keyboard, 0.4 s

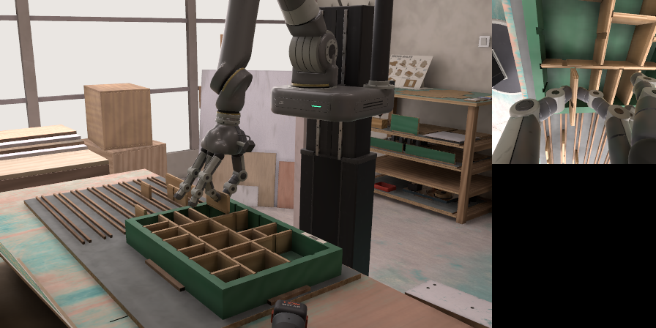R -63 386 1220, -10 99 -5, -80 -11 -58, 2, tips 0 -14 175, 30 98 175, 0 11 177, -30 102 174. Base. Camera 502, 0 25 97, 100 0 0

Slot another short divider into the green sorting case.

> f8 x2
